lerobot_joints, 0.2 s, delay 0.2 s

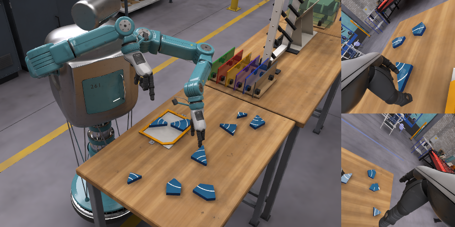R joints 127 10 -82 88 -97 97 -102, 485 16 373, 0 0 -100, 100 0 0, 72, tips 15 -12 123, 15 106 124, 6 44 75. L joints 74 59 -78 111 52 -59 45, 527 247 57, -1 0 -100, -97 23 1, 41, tips 15 -8 124, 15 -85 126, 6 -43 74. Torso joints 301. Base. Camera 1354 -453 1028, -66 44 -61, 54 84 3
{"right_j1.pos": 127.3, "right_j2.pos": 9.6, "right_j3.pos": -82.0, "right_j4.pos": 88.1, "right_j5.pos": -97.4, "right_j6.pos": 96.6, "right_j7.pos": -102.4, "right_grip.pos": 75, "right_thumb_x.pos": 15.1, "right_thumb_y.pos": -12.3, "right_thumb_z.pos": 123.0, "right_index_x.pos": 15.5, "right_index_y.pos": 105.5, "right_index_z.pos": 123.8, "right_middle_x.pos": 6.1, "right_middle_y.pos": 43.9, "right_middle_z.pos": 74.6, "left_j1.pos": 74.5, "left_j2.pos": 58.9, "left_j3.pos": -77.8, "left_j4.pos": 110.8, "left_j5.pos": 51.6, "left_j6.pos": -59.1, "left_j7.pos": 45.4, "left_grip.pos": 42, "left_thumb_x.pos": 15.4, "left_thumb_y.pos": -8.5, "left_thumb_z.pos": 124.3, "left_index_x.pos": 15.0, "left_index_y.pos": -84.9, "left_index_z.pos": 125.6, "left_middle_x.pos": 6.2, "left_middle_y.pos": -43.2, "left_middle_z.pos": 74.1, "t1.pos": 300.8, "forward.pos": 0.0, "left.pos": 0.0, "turn_left.pos": 0.0}

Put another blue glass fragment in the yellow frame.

{"right_j1.pos": 127.2, "right_j2.pos": 9.7, "right_j3.pos": -82.0, "right_j4.pos": 88.1, "right_j5.pos": -97.4, "right_j6.pos": 96.5, "right_j7.pos": -102.4, "right_grip.pos": 75, "right_thumb_x.pos": 15.0, "right_thumb_y.pos": -12.0, "right_thumb_z.pos": 123.1, "right_index_x.pos": 15.7, "right_index_y.pos": 105.6, "right_index_z.pos": 124.2, "right_middle_x.pos": 6.2, "right_middle_y.pos": 44.0, "right_middle_z.pos": 73.8, "left_j1.pos": 74.2, "left_j2.pos": 43.5, "left_j3.pos": -75.6, "left_j4.pos": 103.0, "left_j5.pos": 36.6, "left_j6.pos": -86.3, "left_j7.pos": 82.1, "left_grip.pos": 42, "left_thumb_x.pos": 15.4, "left_thumb_y.pos": -8.8, "left_thumb_z.pos": 124.3, "left_index_x.pos": 15.0, "left_index_y.pos": -85.1, "left_index_z.pos": 125.6, "left_middle_x.pos": 6.3, "left_middle_y.pos": -43.4, "left_middle_z.pos": 73.7, "t1.pos": 300.8, "forward.pos": 0.0, "left.pos": 0.0, "turn_left.pos": 0.0}
